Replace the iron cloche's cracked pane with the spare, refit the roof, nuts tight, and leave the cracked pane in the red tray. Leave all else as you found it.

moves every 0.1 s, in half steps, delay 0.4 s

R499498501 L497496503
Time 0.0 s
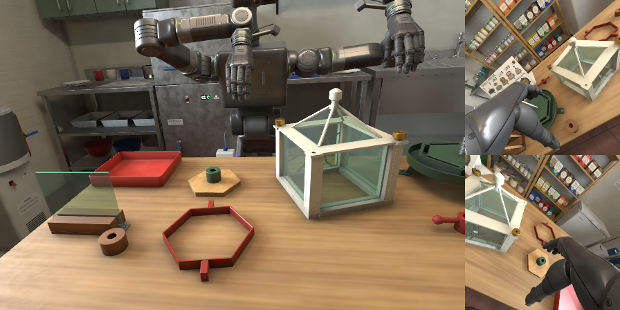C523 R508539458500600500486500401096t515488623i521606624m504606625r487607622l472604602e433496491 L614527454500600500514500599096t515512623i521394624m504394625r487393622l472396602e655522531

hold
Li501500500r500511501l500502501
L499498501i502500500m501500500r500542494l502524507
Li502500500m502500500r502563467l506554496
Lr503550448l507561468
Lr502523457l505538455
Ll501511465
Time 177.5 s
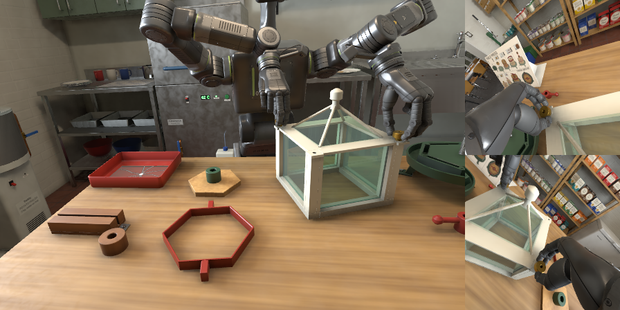C523 R530555434500600500508500400018t514530624i524563625m507563625r490543556l478542551e451486461 L590555394500600500451500587019t517470624i524436626m505437625r490457556l478458550e632493473

Rt512527490m499486494 Lt498510499i500492499m501492500r500501504l501502505
Lt498508500i500494500r500503505l500501504
Rt514528490 Lt499503500m500497500r500501506l501502506
hold
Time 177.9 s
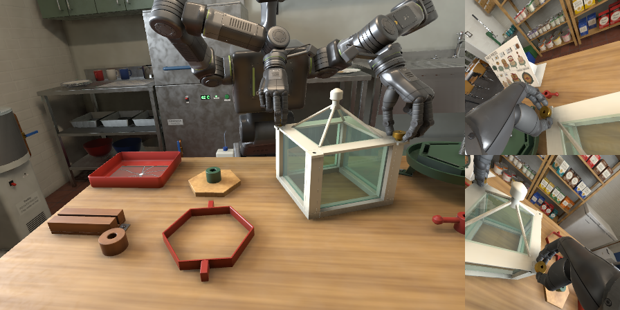C523 R530555434500600500485500401018t510531624i524562625m507564625r490543556l478542551e458483461 L590555394500600501451499587026t517474625i524433626m505434625r490457556l478458550e632493473

L497496503m500499500r500500504l501501504
L494496503
Lr500500502
Rt514528489
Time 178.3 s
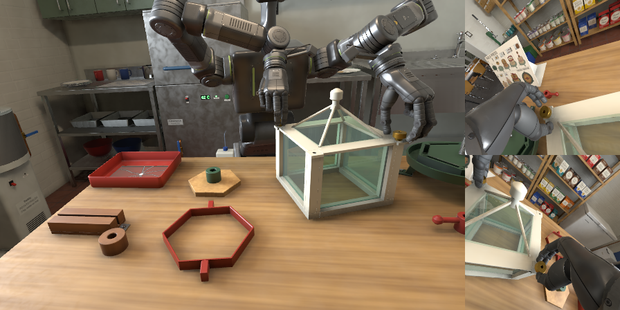C523 R530555434500600500485500401018t511530624i524562625m507564625r490543556l478542551e458483461 L590555394500600501451499587041t516482624i524426625m506427625r490460562l478461556e632493473

hold
hold
Rt510519494i498491497m499491496 Lt499504500i500495500m500495500
Rt502505499i499498499m500498499 Lt499510500i500490500m500490500
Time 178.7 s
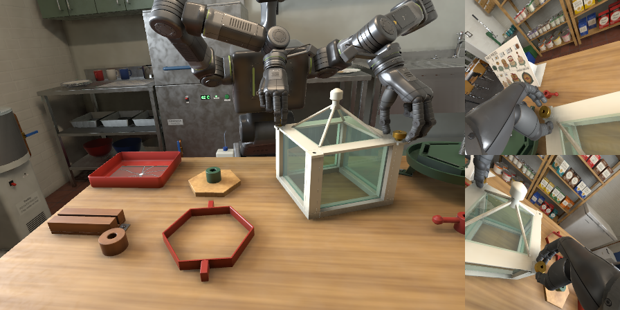C523 R530555434500600500485500401018t511530624i524562625m507564625r490543556l478542551e458483461 L590555394500600501451499587041t516481624i524426625m506426625r490460565l479461559e632493473

Rt500499500i500501500m500501500
R497496503t500499500i500501500m500501500 L500494503
R497490503t500498500i500501500m500502500 L500486503
R498482504t500498500i500502500m500502500 L500474503500502500500
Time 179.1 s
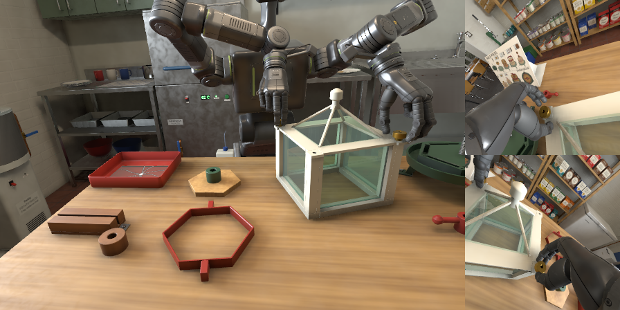C523 R530555434500600500485500401018t512530624i524562625m507564625r490543556l478542551e458483461 L590555394500600501451499587042t515482624i524425625m506425625r490460566l479461559e632493473

R496466504t501493500i499506500m500506500r500499502l500499501 L505454509500506500500
R491450508500496500500t502489500i499513499m500511500r500500504l501498505 L512438516500514500500
R478438518500490500500t503486500i499516499m500516500r500499504l500499504 L523432525499524499500e535484541
R465434527500484500500t502487500i500513500m500513500r500497504l501498504 L530438532499532499500e546490550
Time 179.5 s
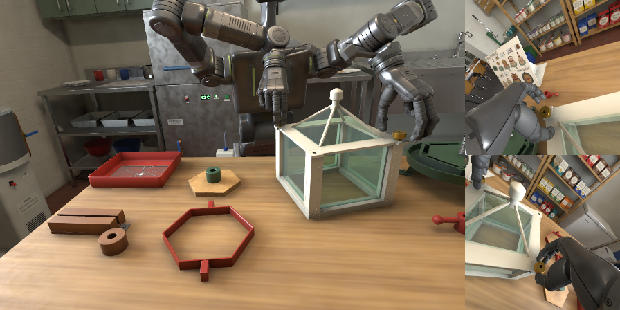C523 R530554434500600500484500401023t511527624i525565626m507567625r490543556l478542551e458482461 L590553394500600501451499587060t515491624i524416625m506416625r490460566l479461559e632492473

R456434532500482500500m500507500r500497504l501499504 L536442535500536500500e552498553
R452434534500480500500t501496500r500499504l501499504 L536444535500536500500
R456442532500480500500r500501503 L533448532500534500500
R462452527500484500500r500500502 L527456529500530500500
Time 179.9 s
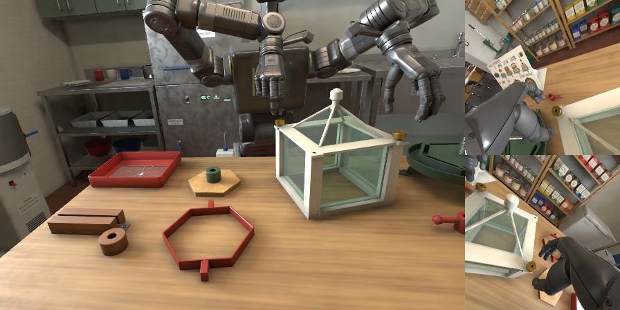C523 R527544436500600500488500401050t514515625i523580625m507581625r490542560l478540555e453480464 L593542397500600500462500592060t515491624i524416625m506416625r490460566l479461559e636490478

R472466520500488500500r500500502l500500501 L520466522500522500500
R481478512 L514478515500514500500
L505488509
R497494503501498501500
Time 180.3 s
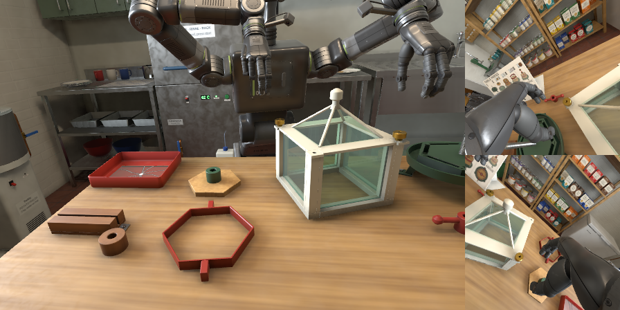C523 R518532442500600500502500400060t515509625i524584625m507585625r490541565l479539559e440478473 L600532404501600500485500599060t515491624i524416625m506416625r490460566l479461559e646490488

hold
R500498503500500500500
hold
hold
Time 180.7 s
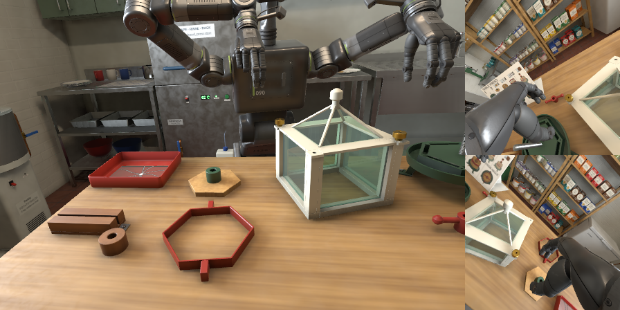C523 R515528444500600500506500400060t515509625i524584625m507585625r490540566l478539560e434479476 L603528406500600500493500600060t515491624i524416625m506416625r490460566l479461559e650492492

hold
hold
hold
hold
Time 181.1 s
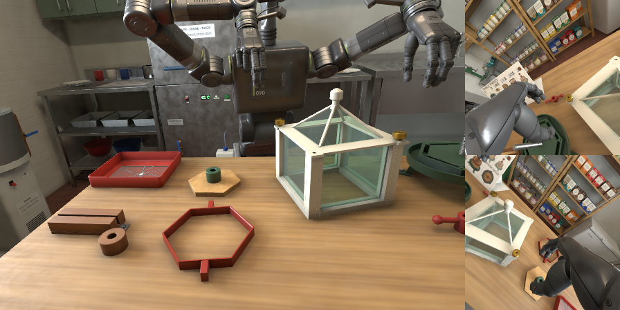C523 R515528444500600500506500400060t515509625i524584625m507585625r490540566l478539560e434479476 L603528406500600500493500600060t515491624i524416625m506416625r490460566l479461559e650491492

hold
hold
hold
hold
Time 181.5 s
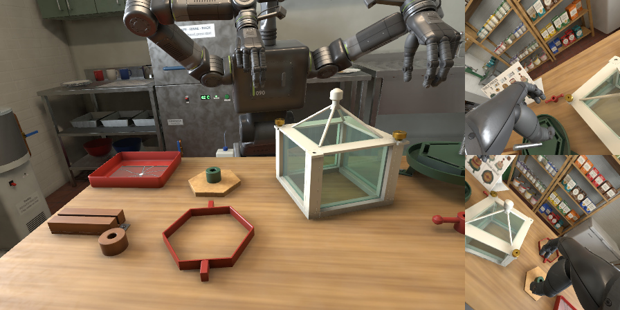C523 R515528444500600500506500400060t515509625i524584625m507585625r490540566l478539560e434479476 L603528406500600500493500600060t515491624i524416625m506416625r490460566l479461559e650491492

hold
hold
hold
hold
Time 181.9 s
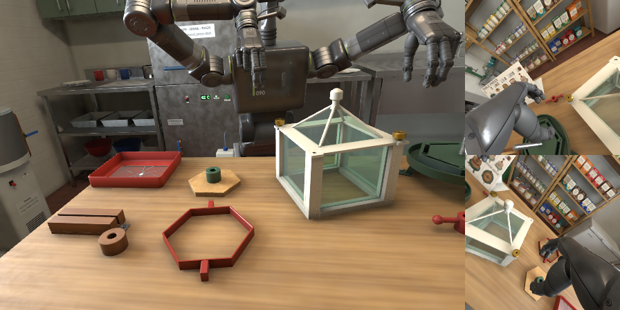C523 R515528444500600500506500400060t515509625i524584625m507585625r490540566l478539560e434479476 L603528406500600500493500600060t515491624i524416625m506416625r490460566l479461559e650491492

done
